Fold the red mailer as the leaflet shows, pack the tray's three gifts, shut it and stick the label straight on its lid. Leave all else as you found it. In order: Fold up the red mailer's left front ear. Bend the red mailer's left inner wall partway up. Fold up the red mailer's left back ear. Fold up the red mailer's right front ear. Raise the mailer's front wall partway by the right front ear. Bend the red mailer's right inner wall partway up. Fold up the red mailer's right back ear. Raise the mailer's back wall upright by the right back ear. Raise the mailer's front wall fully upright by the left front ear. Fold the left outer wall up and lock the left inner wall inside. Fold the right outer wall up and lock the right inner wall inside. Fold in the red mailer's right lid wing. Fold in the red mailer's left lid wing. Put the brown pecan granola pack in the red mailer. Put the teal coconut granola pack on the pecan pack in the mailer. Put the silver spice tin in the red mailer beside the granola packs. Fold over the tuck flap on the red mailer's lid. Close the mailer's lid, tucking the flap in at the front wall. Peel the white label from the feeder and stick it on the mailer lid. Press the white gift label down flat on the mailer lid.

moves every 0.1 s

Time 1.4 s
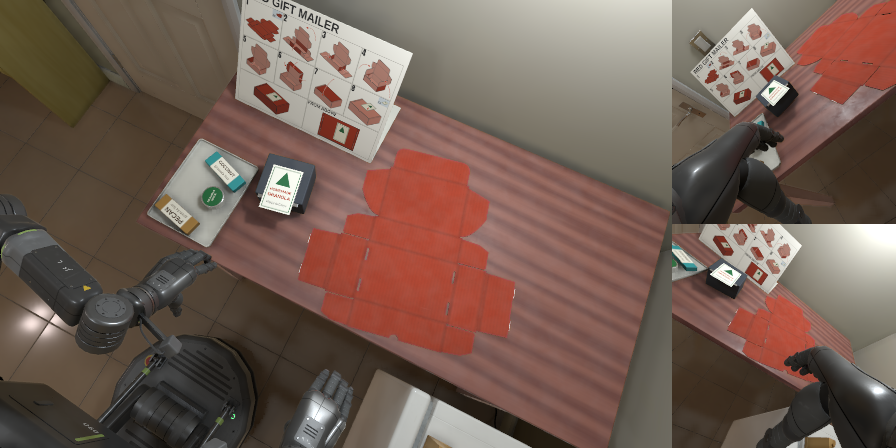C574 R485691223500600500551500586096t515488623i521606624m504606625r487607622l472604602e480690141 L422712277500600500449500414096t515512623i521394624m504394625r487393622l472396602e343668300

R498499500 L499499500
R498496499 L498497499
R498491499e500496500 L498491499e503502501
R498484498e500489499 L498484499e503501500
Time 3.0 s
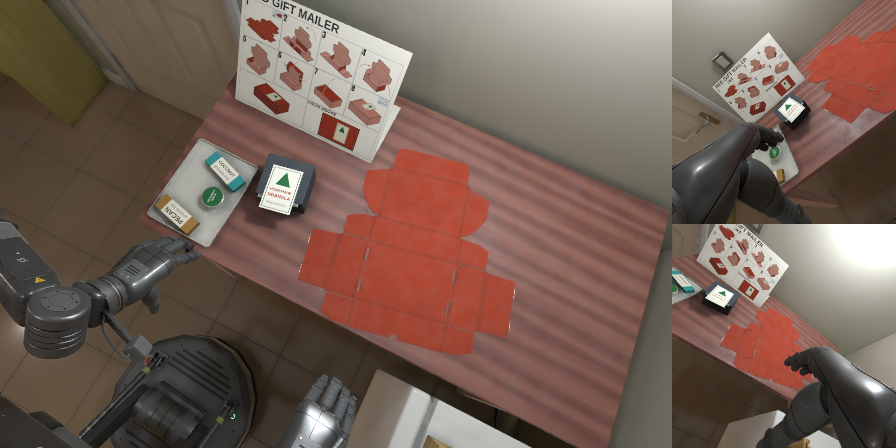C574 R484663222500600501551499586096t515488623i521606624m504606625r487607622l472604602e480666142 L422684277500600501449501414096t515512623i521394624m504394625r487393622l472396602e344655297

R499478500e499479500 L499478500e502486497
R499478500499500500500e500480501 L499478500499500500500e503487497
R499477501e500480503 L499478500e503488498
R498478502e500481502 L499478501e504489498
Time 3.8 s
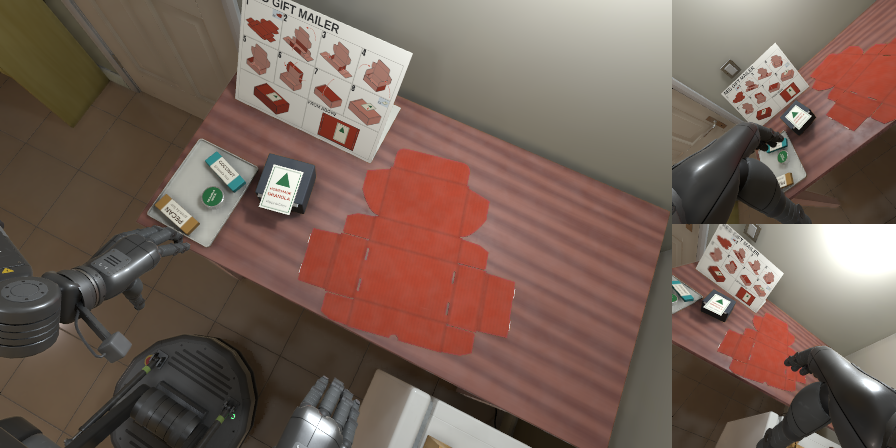C574 R485648223500600500551500586096t515488623i521606624m504606625r487607622l472604602e480651143 L422669277500600500449500414096t515512623i521394624m504394625r487393622l472396602e346647295

hold
hold
hold
B501498500
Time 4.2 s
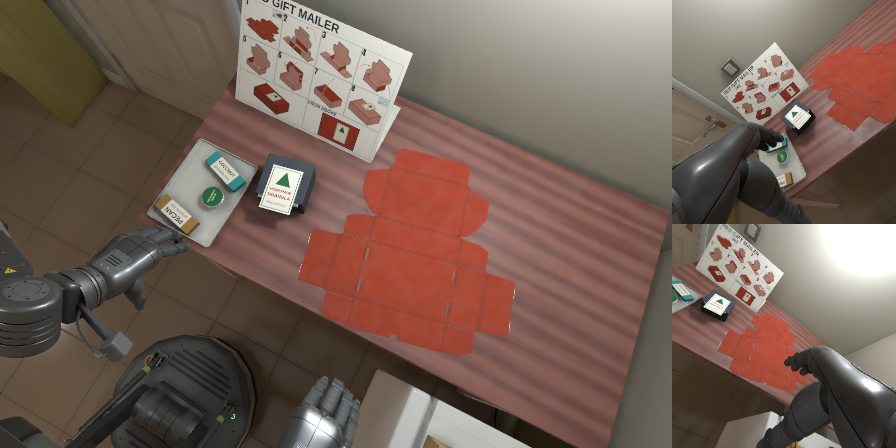C574 R485648223500600500551500586096t515488623i521606624m504606625r487607622l472604602e480652144 L422669277500600500449500414096t515512623i521394624m504394625r487393622l472396602e346649295

B504493501
B509485502
B514477504
L504500500500500501500 B519469505
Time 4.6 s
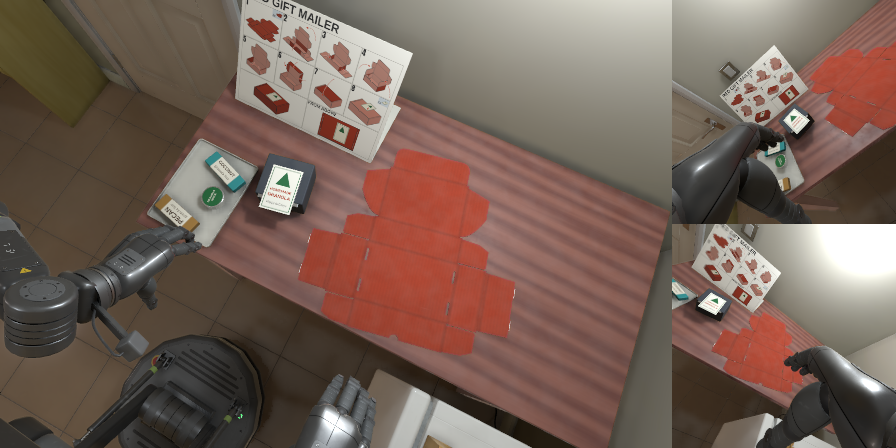C574 R490648223501600500551500586096t515488623i521606624m504606625r487607622l472604602e487652145 L427669277501600500449500414096t515512623i521394624m504394625r487393622l472396602e353648295

B524462505
L502500501 B527457506
B530453507
B531450508
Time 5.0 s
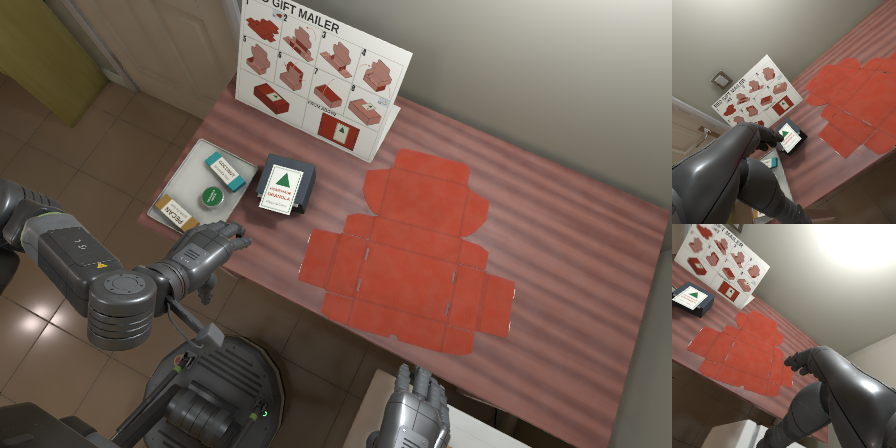C574 R513648226500600500549500587096t515488623i521606624m504606625r487607622l472604602e510652148 L449669279500600500451500413096t515512623i521394624m504394625r487393622l472396602e373648296

B533447508
B533447508
B534446508
B532449507
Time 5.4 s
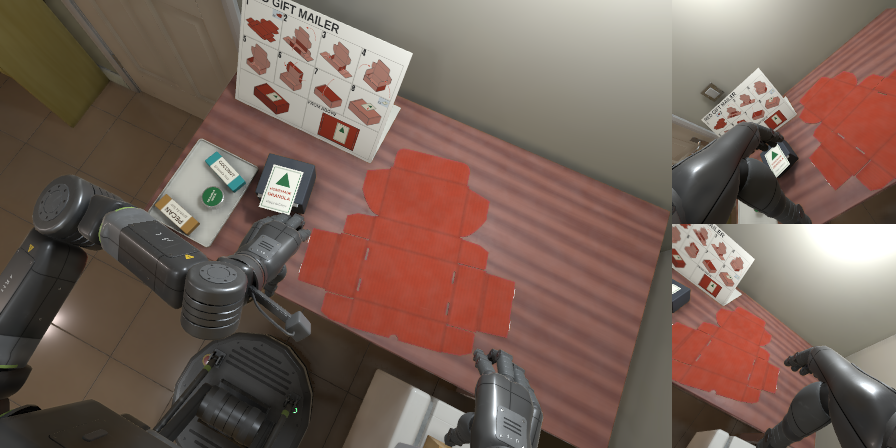C574 R540648231500600500547500588096t515488623i521606624m504606625r487607622l472604602e539652153 L475669282500600500453500412096t515512623i521394624m504394625r487393622l472396602e398648297

B530452507
R496497500500500500500 B527456507
B524461506
B520468504
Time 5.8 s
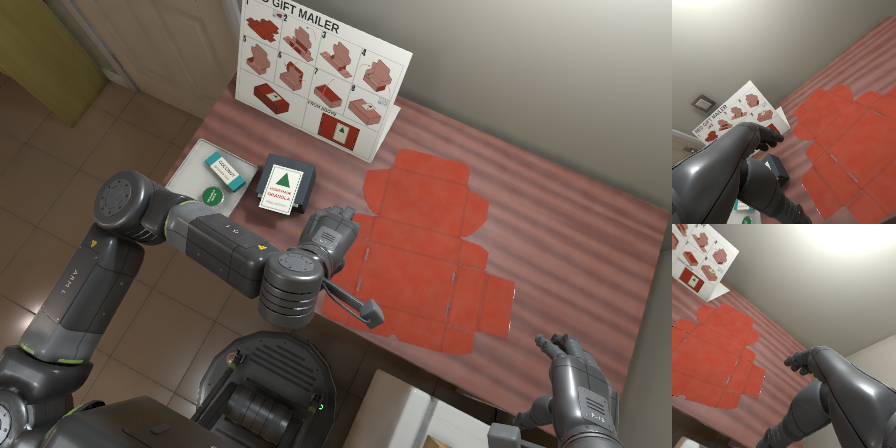C574 R565648236500600500545500589096t515488623i521606624m504606625r487607622l472604602e563652157 L498669286500600500455500411096t515512623i521394624m504394625r487393622l472396602e418648299

R496498499 B515475503
B511483503
B506491502
hold
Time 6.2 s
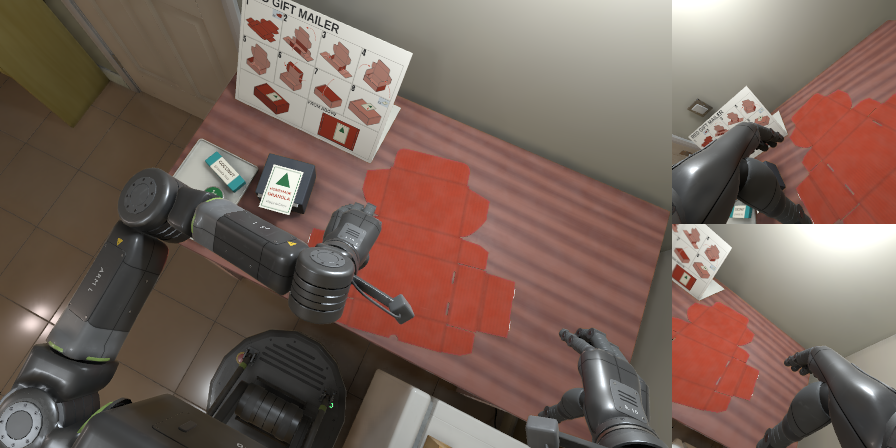C574 R572648238500600500544500590096t515488623i521606624m504606625r487607622l472604602e573652159 L505669287500600500456500410096t515512623i521394624m504394625r487393622l472396602e427648299

hold
hold
hold
hold
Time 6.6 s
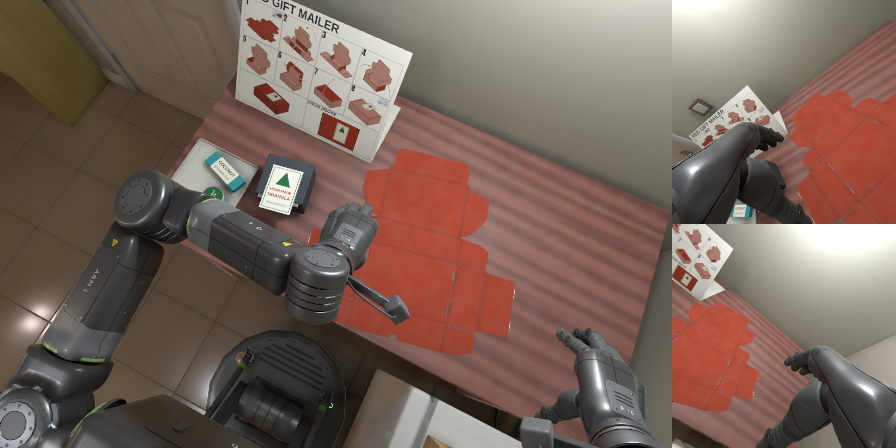C574 R571648237500600500544500590096t515488623i521606624m504606625r487607622l472604602e573652159 L504669287500600500456500410096t515512623i521394624m504394625r487393622l472396602e427648299

hold
hold
hold
hold
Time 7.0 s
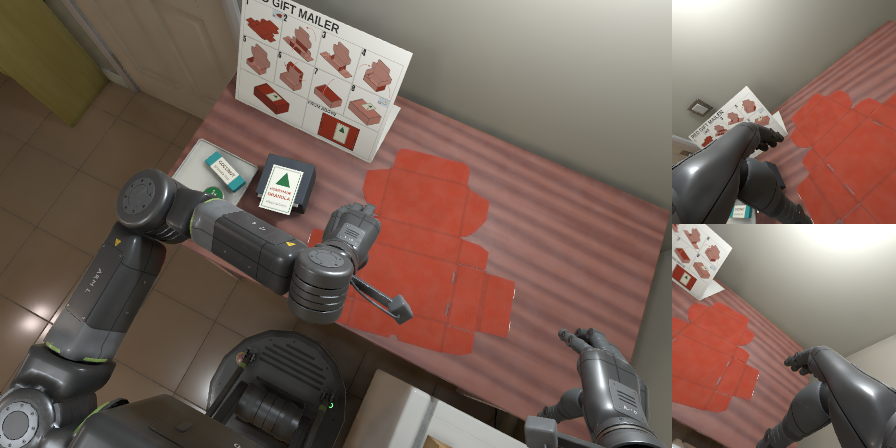C574 R572648238500600500544500590096t515488623i521606624m504606625r487607622l472604602e573652159 L505669287500600500456500410096t515512623i521394624m504394625r487393622l472396602e427648299

Lm500501500
R499499499 L499499499i498500500m500515500r500508501l500501501
Li496500500m500547485r500538496l502520507
Li495500500m501554465r502562471l505552498
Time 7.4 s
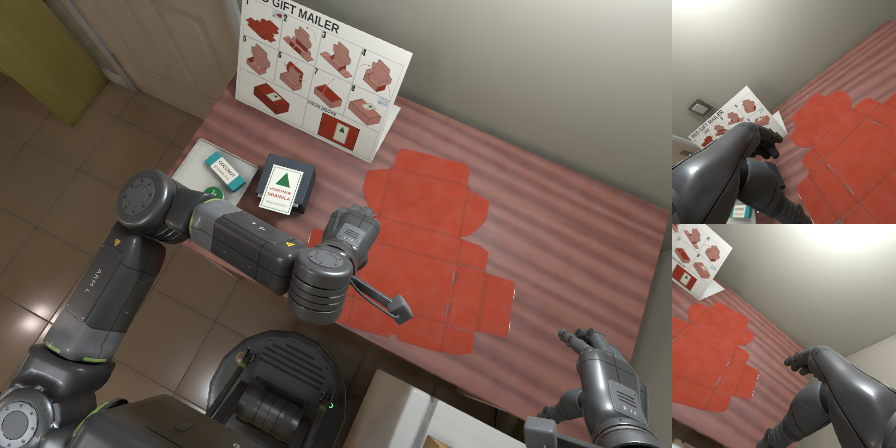C574 R571648237500600500544500590096t515488623i521606624m504606625r487607622l472604602e573652159 L505669287500600500456500410091t515512623i519394624m504417623r487409622l472402605e428648299

Lm502539454r502551450l507561471
Li498500500m502516466r503523453l505538452
Ll502511465
Ll500499484
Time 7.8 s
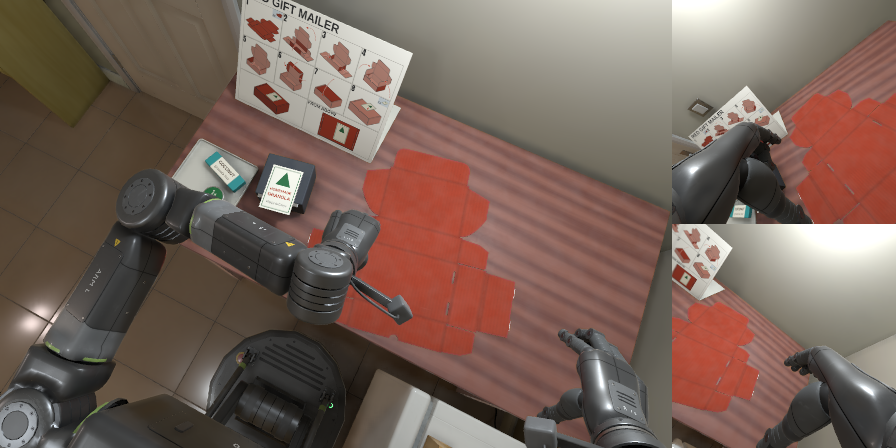C574 R571648237500600500544500590096t515488623i521606624m504606625r487607622l472604602e573652159 L505669287500600500456500410072t515512623i515395624m506457575r490460568l479461563e428648299

Lr500500498
Rm500499500 Lr500500499
Ri498500500m500485500r500492501l500499501 Ll500500499
Ri496500500m500453485r500462496l502480507
